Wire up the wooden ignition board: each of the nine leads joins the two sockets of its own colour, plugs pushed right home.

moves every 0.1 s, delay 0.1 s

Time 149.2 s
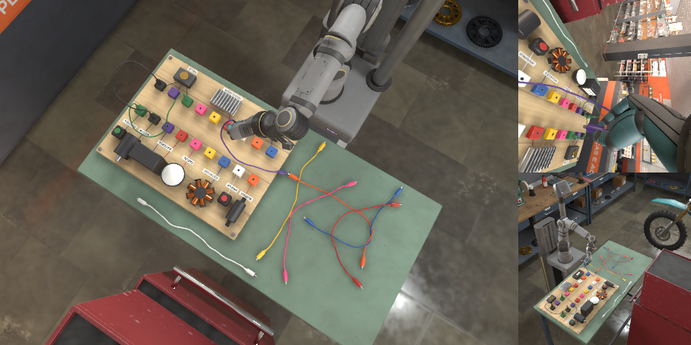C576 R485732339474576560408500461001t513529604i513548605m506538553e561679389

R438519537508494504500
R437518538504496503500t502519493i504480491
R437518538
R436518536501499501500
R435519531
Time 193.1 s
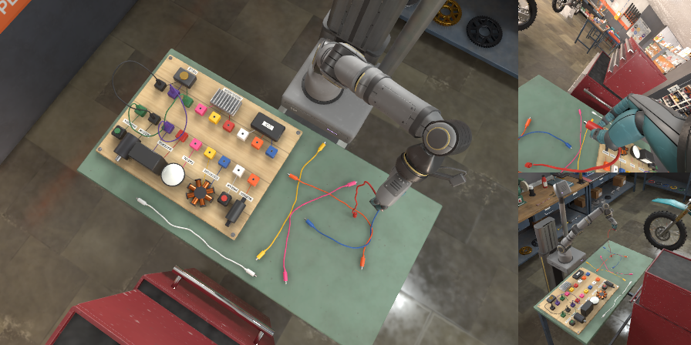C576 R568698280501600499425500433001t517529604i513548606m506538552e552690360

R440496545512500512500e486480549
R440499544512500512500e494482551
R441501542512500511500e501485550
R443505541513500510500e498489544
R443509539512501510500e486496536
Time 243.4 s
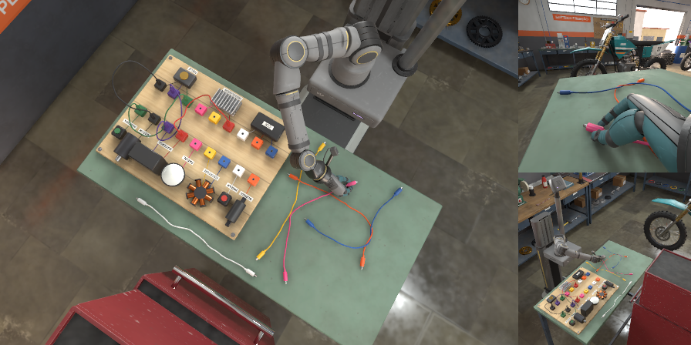C576 R579792307566571524534500406002t513529605i513550607m505537562e525726389

Rt502520491i504480490m500500497
Rt501521491i503480491
Rm500500497
Rt500520492
Rt500519492i502480491m500500497
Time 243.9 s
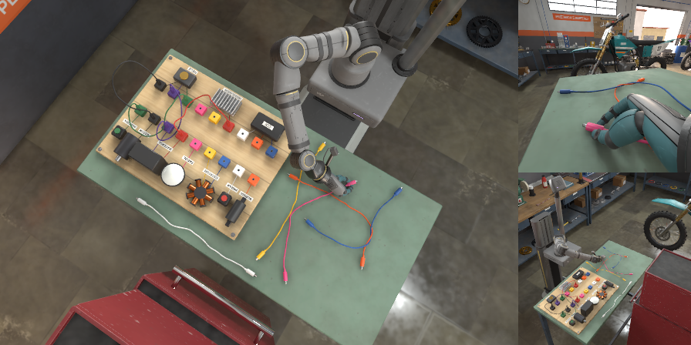C576 R579793308566571524534500406000t514530604i516549606m505537558e525726389

hold
hold
Rm500500498
R500499500
R500495500
R499487500m500500498
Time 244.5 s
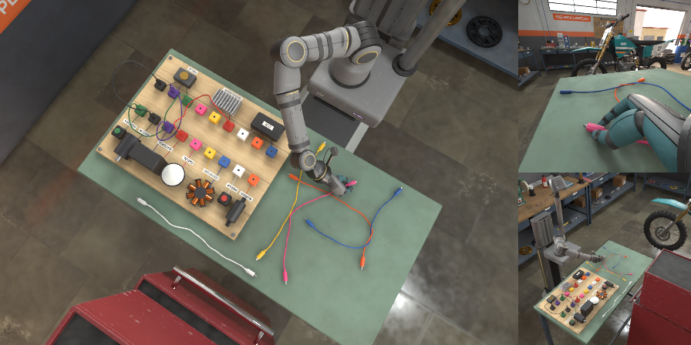C576 R579793308566571524534500406001t513530604i513549605m506537555e525726389

R499477499t501517494i503483493
R497466497499502503500t501511496i502489496m500501498
R495455494497506507500t501509497i502491497
R493446490496510512500
R491438486495514515500
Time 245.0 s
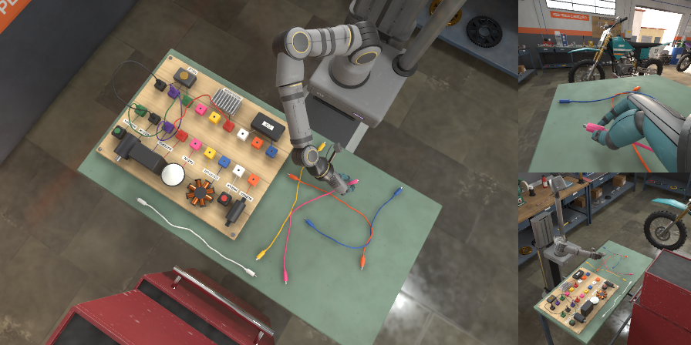C576 R578781306564574521531500405002t513529604i514549606m506538552e526720391

R489434483496515517500i501490497e536442518
R489431481496516518500
R488431480497516519500
R488431479497516519500t501510497i501489496
R488431479498516519500t502512496i502487495
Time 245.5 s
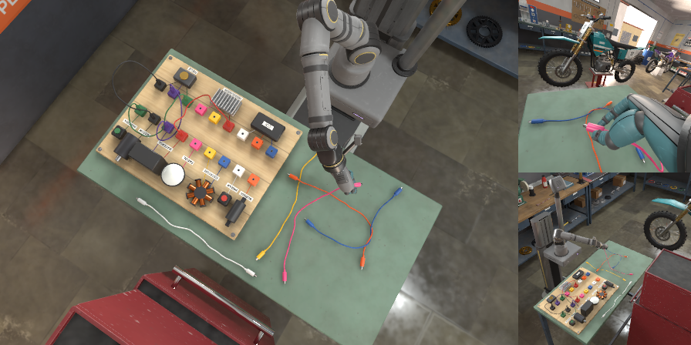C576 R572756299547588505510501401002t513529604i513550606m506538552e541697398

R488431479499516519500t502514495i503485494
R488431479500516519500t502517494i503484493
R488430479501517519500t502519493i503482493
R488429478501517519500t502520492i503480492
R487429478502517519500i503480491
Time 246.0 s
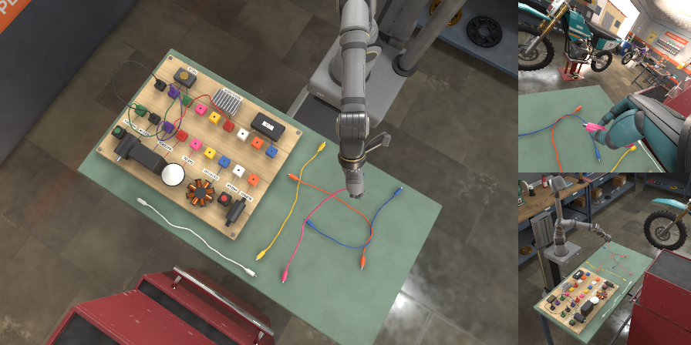C576 R567729290522597498488501401001t513530604i514549606m506538552e562684396

R484431481503517520500
R478434486504517520500
R469441497505517519500
R459452510506517519500
R451466524507517518500
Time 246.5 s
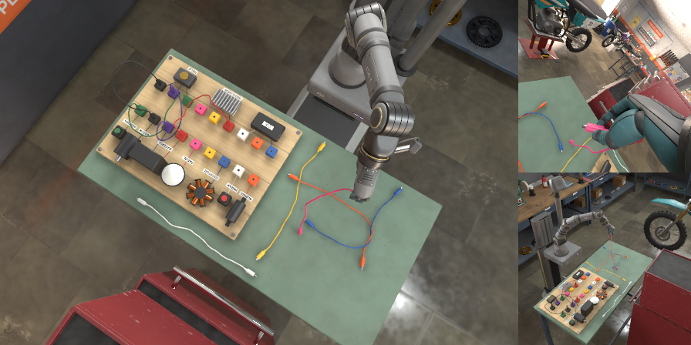C576 R558703285496600501466500406001t513530604i515549606m506538552e567687383

R447480535508517518500t504520492
R445491542509517518500
R445498545510516517500
R445506545511516517500
R446514544512516516500
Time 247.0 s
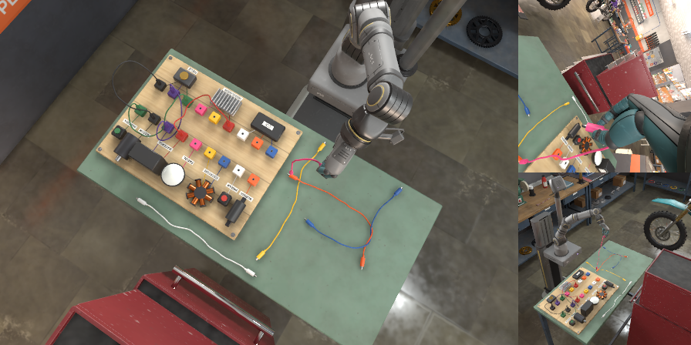C576 R537696300475595516445500416001t513530604i515549606m506538552e570686384

R448525541512517516500
R451535537513517515500
R455545532513517515500e498497509
R459551528514516514500
R459555527514516513500t505520491
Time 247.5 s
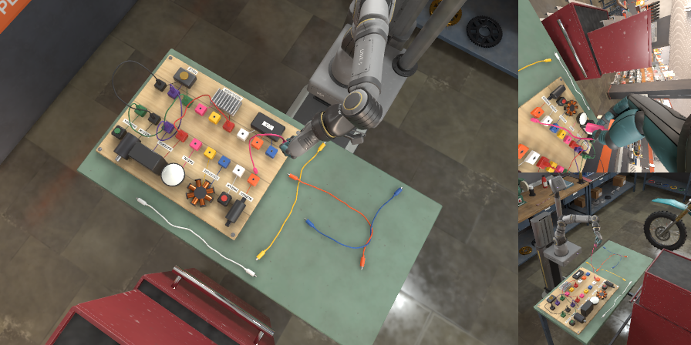C576 R518708316463584539428500431001t513530604i515549606m506538552e572683392

R459555527515516512500
R456552528516516512500t504517494i501483493
R453547529516516511500t503515495i501485494
R449541531514514509500t502513496i501487495
R446536533510510506500t500511496i501489496
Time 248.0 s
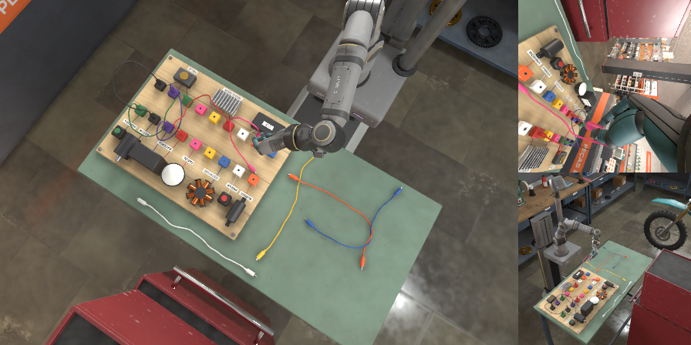C576 R501728329462567564414500449001t516530604i514549606m506538552e566685388

R444531535t500509497i500491497
R442528536
R441526534t500510497i502490497
R438526529e475510505
R437527519t499512496i502487496e468518498
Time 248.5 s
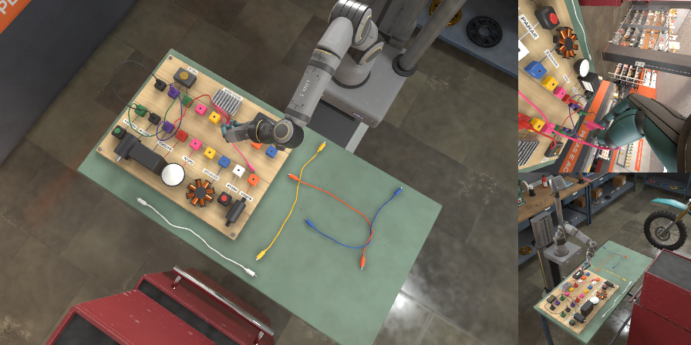C576 R479740343464561571411500455002t516530604i513550606m506538552e558689388

R435526506t499514495i502485494
R438530494t500516494i503483493
R444537485t500518493i503482492
R457546484t501520492i504480491
R474554488t500520492
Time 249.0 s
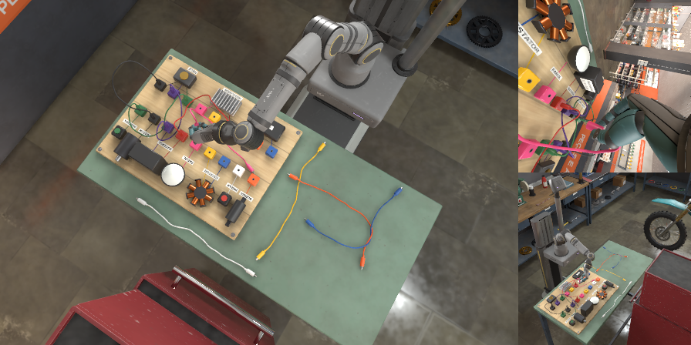C576 R455752344465561571411501455001t516530604i513549606m506538552e544700384

R488555493
R496550497
R499539498t499514495i502486495
R500527499t499509497i502491497
R500516500
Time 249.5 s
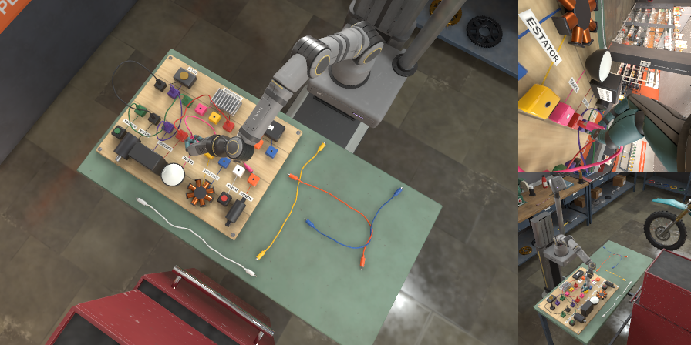C576 R450771342464561571411501454001t515530604i513549606m506538552e538711377

R500509500t499509497
R500505500
hold
hold
hold
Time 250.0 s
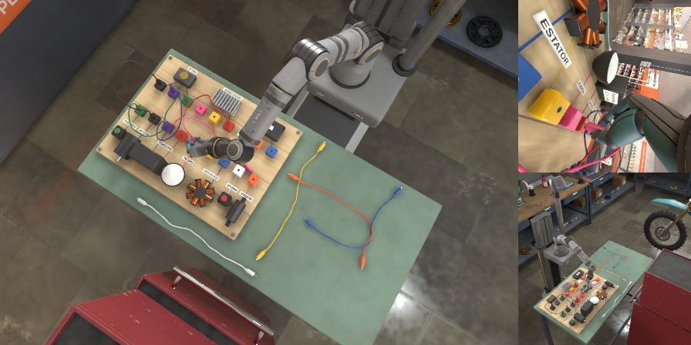C576 R450775342464561571411500454002t514530604i514550606m506538552e537713376

hold
hold
R500501501495500500500
R501503501491500500500e498493510
R501505501491500500500
R500506501
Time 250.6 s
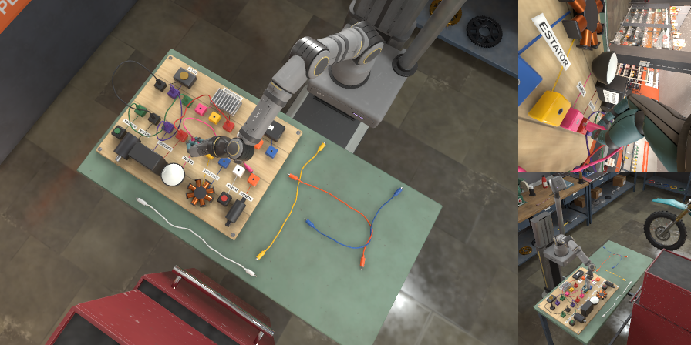C576 R450775342464564567411498454002t514530604i514550606m506538552e537712377

R500506500497499500500
R500506500
R500506501
R500505501500499500500
R501505501500493500500
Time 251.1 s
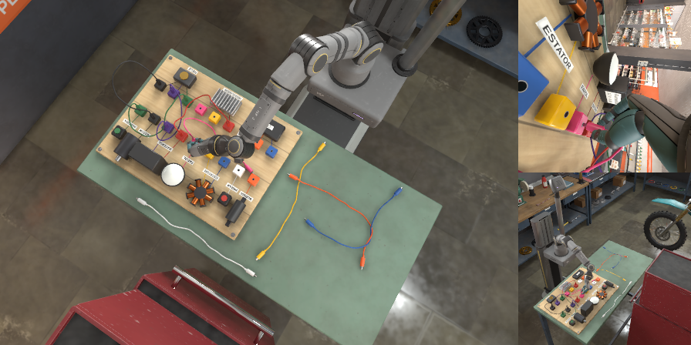C576 R450778342463567565411496454002t514530604i514550606m506538552e536712379

R502505502500485500500
R503505503500479500500t501511496i501487495
R503505503500475500500t502513495i502485494
R502505504500475500500t503515495i503483494
R502505504500474499500t503516494i503482493
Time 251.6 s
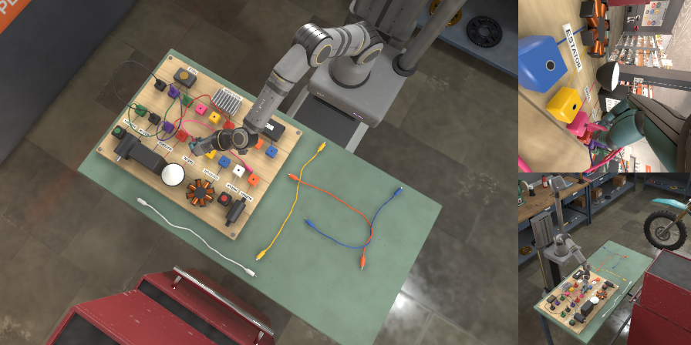C576 R450779342449566555424495436001t512530604i513550606m506538552e538706383

R502505504500475499500t504518493i504480491
R502505504500478499500t504519492i504479490
R501505502500492499500i504479491
R500505500500506499500
R499505498501518499500
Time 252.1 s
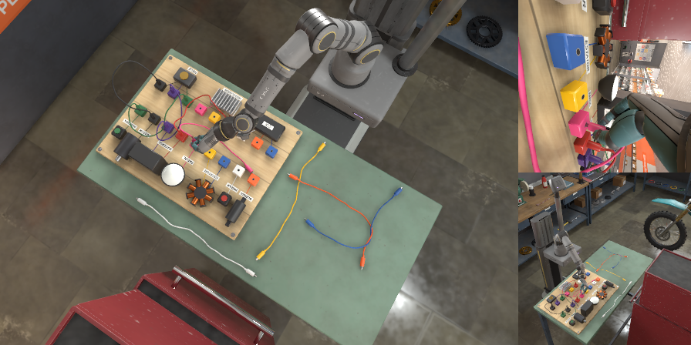C576 R451779343437566540443495418000t513531604i513550606m506538552e540701389

R499505498501523499500
R499505498501525499500
R499505498500526499500
R498505498500526499500
R499505499500523499500
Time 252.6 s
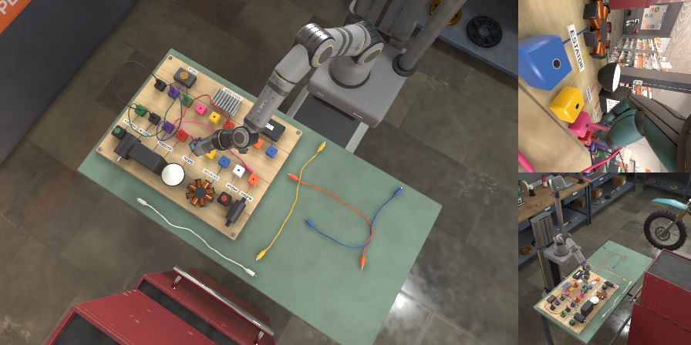C576 R450779342452567557421495439000t512531604i513550606m506538552e539706382

R500505500501510499500
R501505501501497499500
R502505502500491499500
hold
Rt505517493
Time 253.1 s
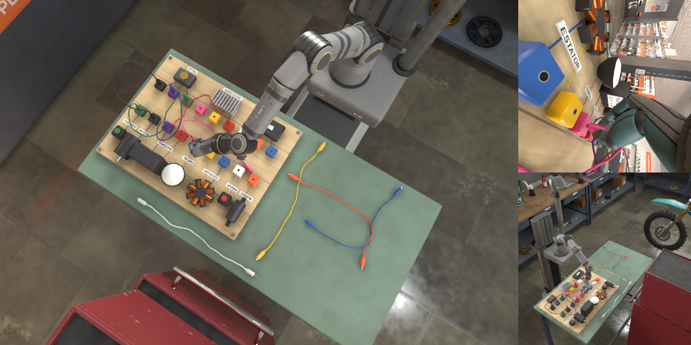C576 R451780342456567561416495445000t512532603i513550606m506538552e538709379

hold
hold
R500505502500496500500t505520491i505475488
R501505503498492502500t506526487i507469483
R502505504497489503500t506527486i507468482e502489510
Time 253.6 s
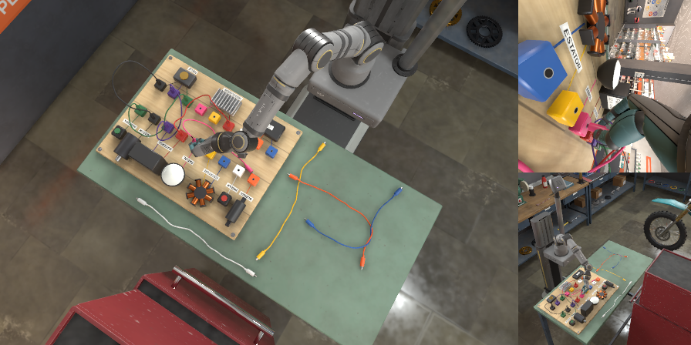C576 R451780342454567559418494442000t512532603i513550606m506538552e539708380

R502505504497487503500
R501505504498483501500
R501506503499479500500
R501506504499476499500
R501506504500478499500
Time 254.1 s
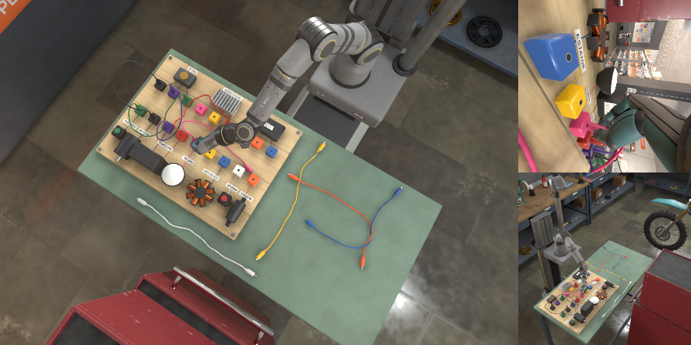C576 R451780343440566545433489427000t513532603i513550606m506538552e540703385

R501506502500490499500
R500506500500505499500
R499506498500517499500
R499506497500523499500
R498506497501525499500
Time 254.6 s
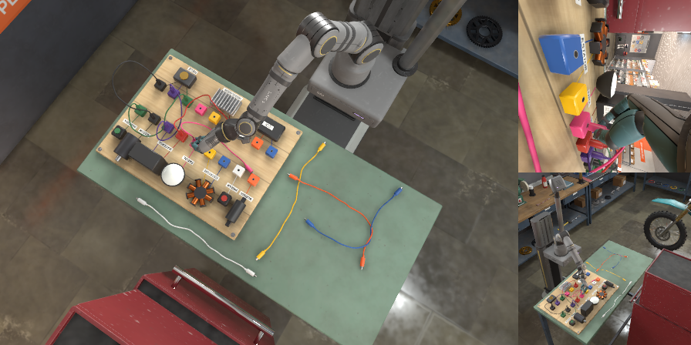C576 R451780343439566543435488425000t512532603i513550606m506538552e541701386

R499506498501524498500
R500506499501518498500
hold
hold
R500506501
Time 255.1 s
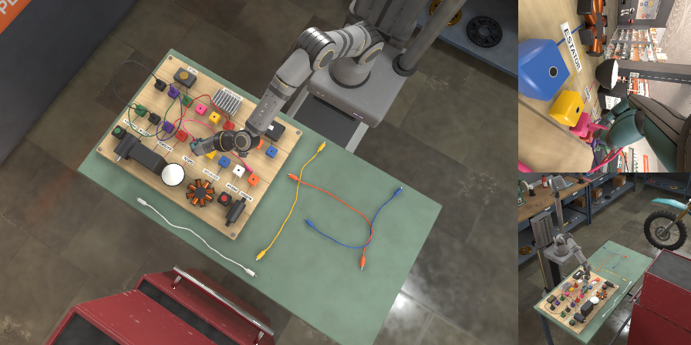C576 R451780342452567557418489443000t512532603i513550606m506538552e540707380

hold
hold
R500506502500493500500
R500506503500485500500
R501507504500478499500t508527486
R501507504500475499500
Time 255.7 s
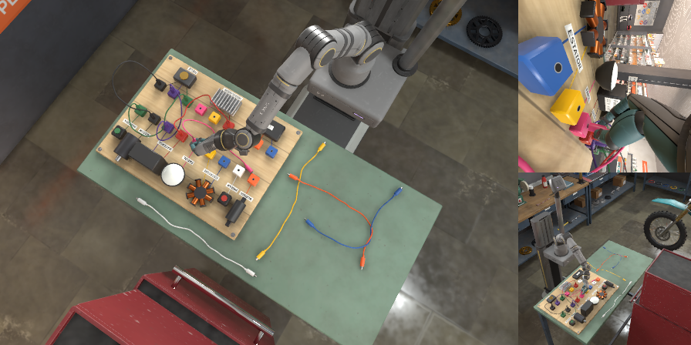C576 R451780342447566552423488437000t512532603i513550606m506538552e540706381

R501507504501475498500
R501508504501477498500
R500508502501490498500
R500508500500504498500
R499509498500517499500
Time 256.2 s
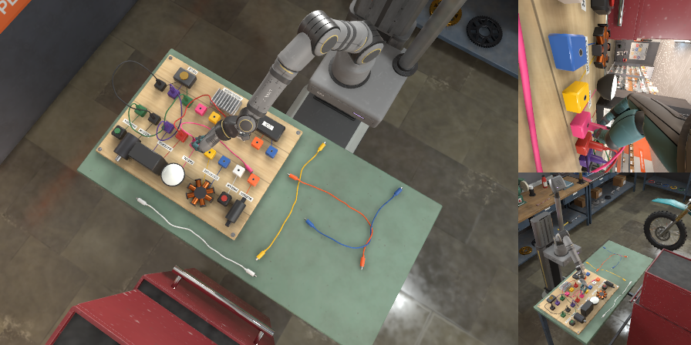C576 R451780343435566537443489419000t513532603i513550606m506538552e541700387

R499509498500523499500
R499509498500525499500
R499509498501523498500
R499508499501510498500
R500507501501496499500
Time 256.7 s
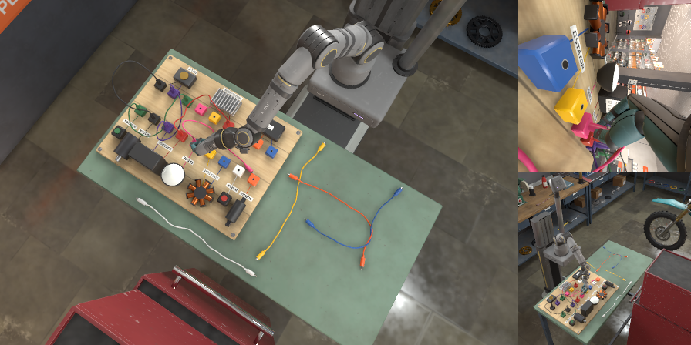C576 R451781342448567553422489438000t513532603i513550606m506538552e541705380

R501506503500483499500
R501506504500479499500
R501505503500483499500
R501503502t505520491i505475488
R500502501t501507498i501491497
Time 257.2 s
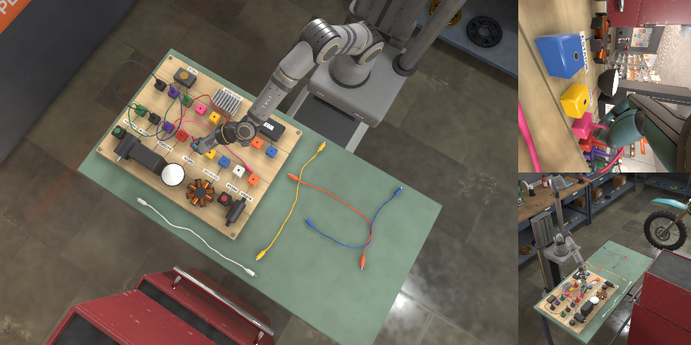C576 R451781343439566543435489425000t514533603i513551606m506538552e542702383

R499501500501498499500t499499500i500500499
R499500500t499498500i500500499
Rt500497500i500500499
R499499500t500497500i500501500
Rt500494500i500504500m500500501
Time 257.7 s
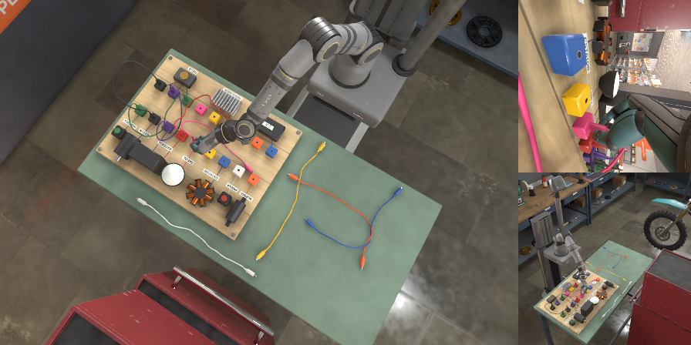C576 R451781343439567542436490423004t513530603i513553606m506538552e542702383

Rt500492501i500506500m500497503
R500499500i500504500m500499505
Ri500501500m500499506
R501499500t500497501i500501500m500500505
R503496498t500497500m500500502
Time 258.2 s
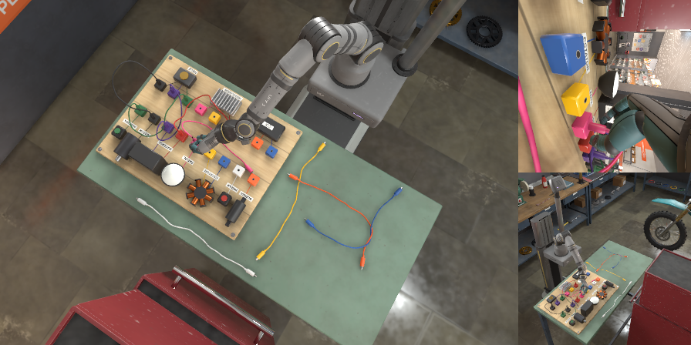C576 R451781343439567542437490423013t513522604i513558606m506536558e542701383

R507492496m500500502
R510487493m500500502
R513484491
R516481489m500500502
R517480489m500501501
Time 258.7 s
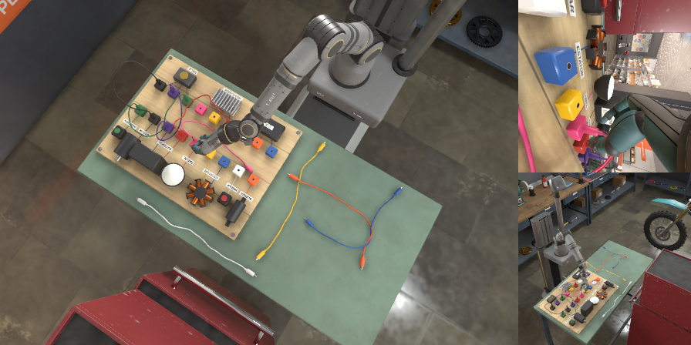C576 R454777340438567542437490423016t512519604i513559606m506536561e545699384

R514484491
R510489494
hold
hold
hold
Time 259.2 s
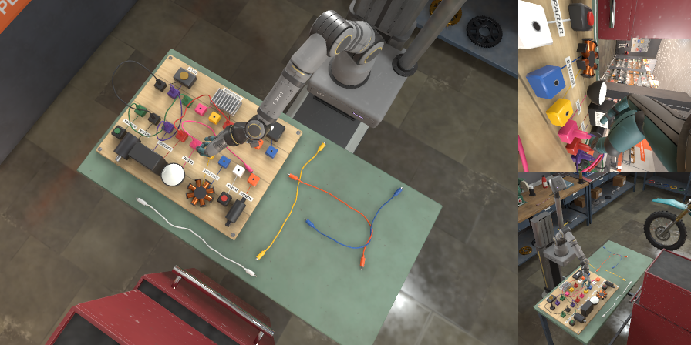C576 R458772337438567542437490423016t512519604i513559606m506537562e549696384

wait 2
R501496499
R503492498
R506484496
R508478495499500499500
R512472493497500496500
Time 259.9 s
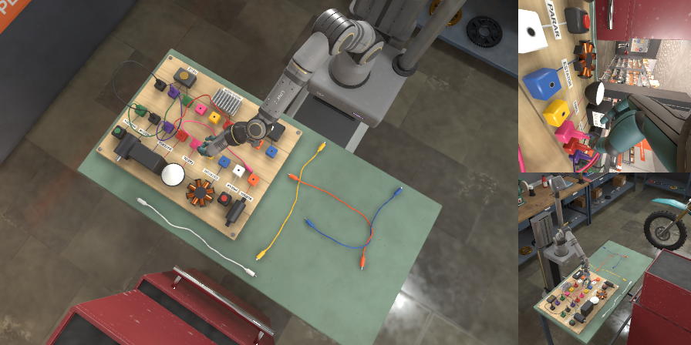C576 R459769337438567542436490423016t512519604i513559606m506537562e550695384

R515470492495501492500
R518471491492501487500
R520474490489502484500
R522478489488501482500
R524482489487501481500
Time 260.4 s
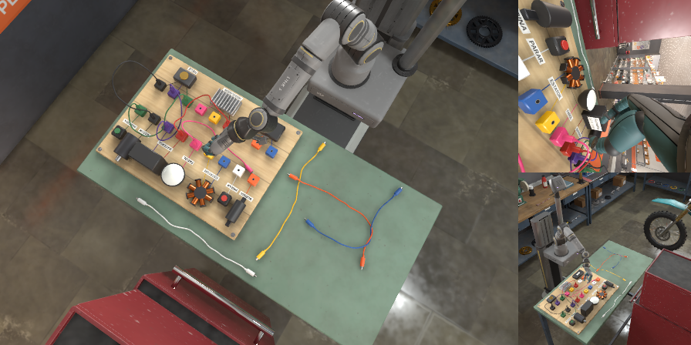C576 R466758333449578536434491425016t512519604i513559606m506537562e554690389

R526487489487501480500
R528491489486501480500
R529495489486501480500
R529499489486501480500
R528502489486501480500
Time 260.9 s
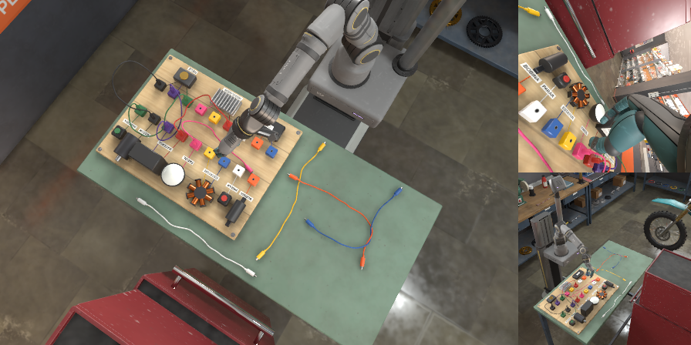C576 R478754328472594520431495427016t512519604i513559606m506537562e556687394

R528505489485501480500
R527508490485501480500
R526511491485500481500
R524515491485500481500
R521518492486500482500
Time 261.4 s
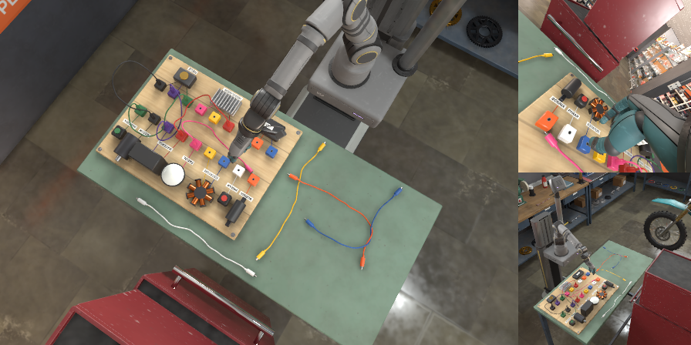C576 R489757323497600500430498429016t512519604i513559606m506537562e556686399

R515517494488500485500
R510513497491500488500
R506508498494500493500
R504505499
hold
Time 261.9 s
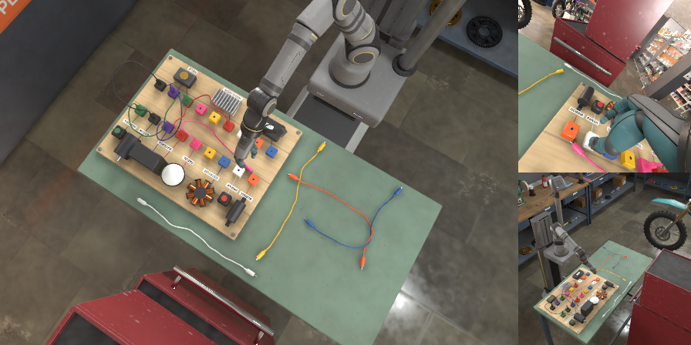C576 R495763321514598486430500429016t512519604i513559606m506537562e551688404

hold
hold
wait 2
R500511500500502500500
R501522500500504500500
R502536500500506500500
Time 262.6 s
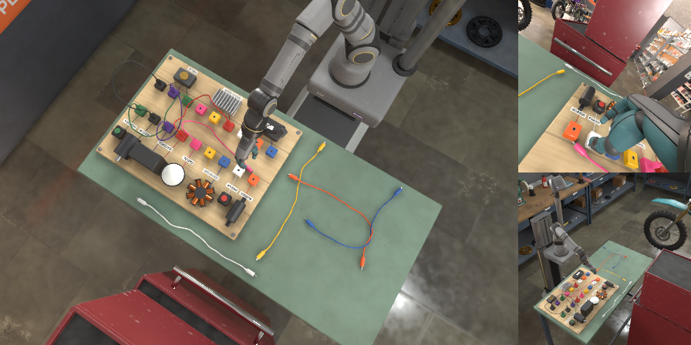C576 R496765320514598486429500429016t512519604i513559606m506537562e551688404

R502542500500507500500
R501543501500506500500
R501540501500505500500
R500533501
R501528500
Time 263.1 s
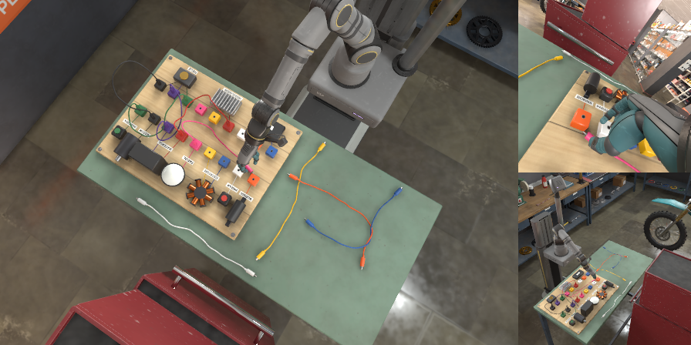C576 R496780321514598484424500435016t512519604i513559606m506537562e548691398

R500521500500501500500
R500516500
hold
hold
hold
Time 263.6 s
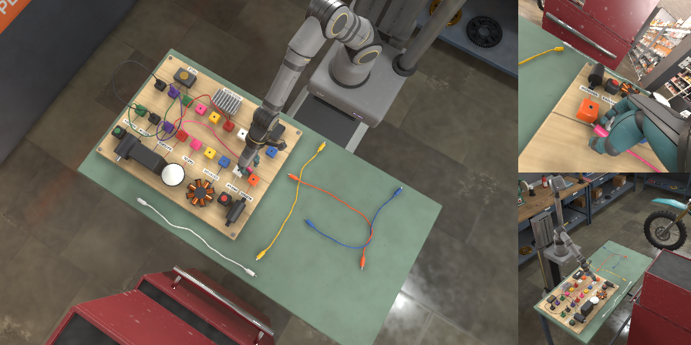C576 R496788320513598484423500436016t512519604i513559606m506537562e546693395

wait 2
R500503500
R500505501t500502501i500496500
Rt500504501i500494500
Rt500505500i500494500
R500503500t500506500i500493500
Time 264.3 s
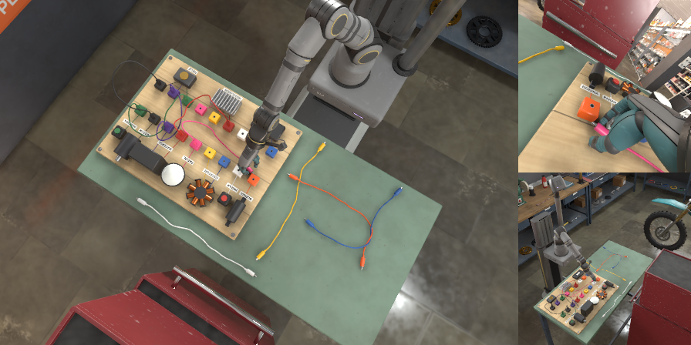C576 R496788321513598484423500436013t513520605i513556606m506537562e546693394

Rt500507500i501493500
Ri501493500
Rt500509499i501493499
Rt500511499i501493499
Rt500509499i501496500
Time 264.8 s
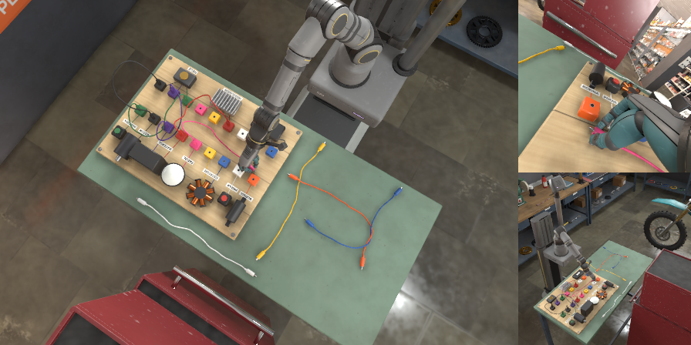C576 R497788321514598484423500436006t513523606i514546606m506537562e546693394

Rt500512496i501492497
Rt502519493i503484492m500500497
Rt502525490i504479489
Ri504481490
Rm500500497
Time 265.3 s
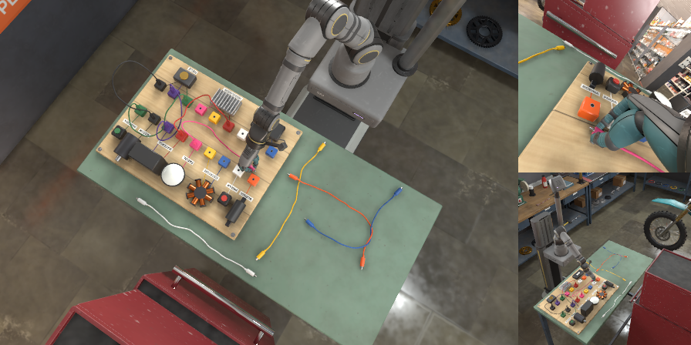C576 R497788321513598484423500436003t513525605i514544605m506537559e546693394

hold
Rm500500497
hold
Rt503523491m500500498
hold
R500501501m500500498
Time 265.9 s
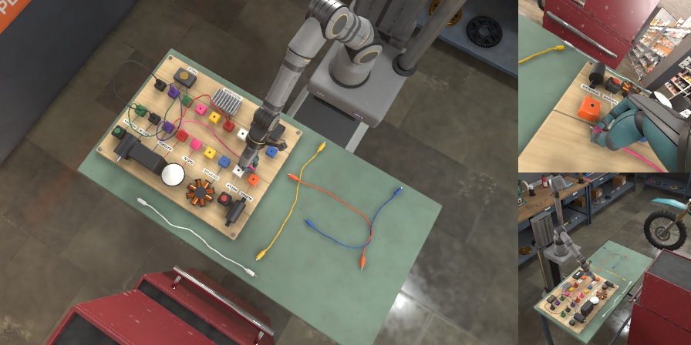C576 R497788321513598484423500436002t513526605i514545605m506537555e546693394

R502498502
R504497504
R506499506t502519493i503483492m500501498
R506501506t501510498i502491497m500500499
Rt501500500i499500500m500500501
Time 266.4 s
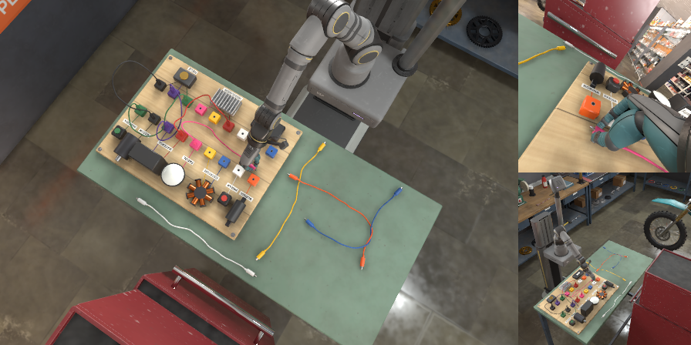C576 R498788322513598484423500436003t513526605i514546606m506538553e547692395

Rt500499500i499501500
Rt500498500
Rt500498499i500501499
Rt500497499i500502499
Rt500492500i499511499m500500502
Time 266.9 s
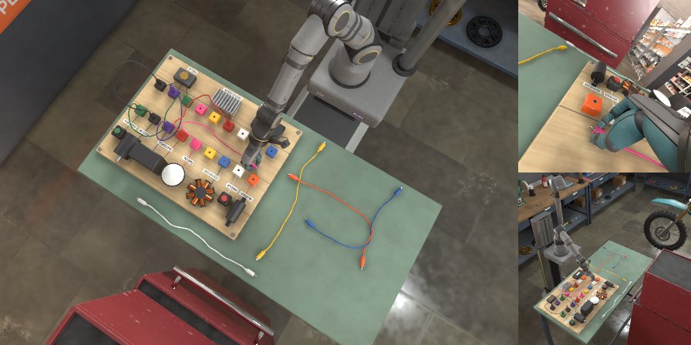C576 R499788323513598484423500436006t513524604i514548606m506537554e547692396

Rt500492500m500501503
Rt500494500i499507500m500499505
hold
R500500501497500498500t500497500i500502500m499500502
R499499502493500494500t500499500m499500502
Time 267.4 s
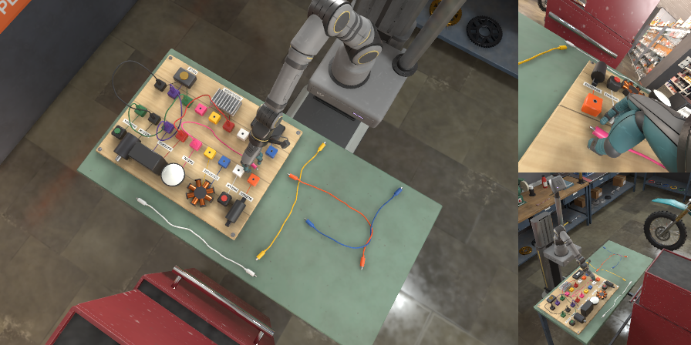C576 R499789323513598484423500436018t513516604i513558605m506536559e547692396

R497499504488500490500
R495499506485500487500t500501500m500500502
R495499506484500486500t500502500m500500502
R494499506484500486500t500506499i500495499m500500501
R494499506484500486500t501513497i501487497m500500498
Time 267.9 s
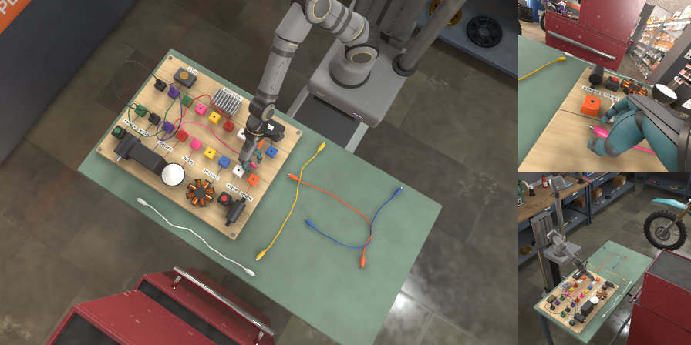C576 R499788324527591469423501436018t513517604i513560605m505537562e538698409

R493500507483500486500t501520495i502481494
R494501506483500486500t499497501i499506501m500500501
R495501505483500486500t499490503i498513503
R496501504486500488500t499488503i498515504
R497501503t500495501i500506501
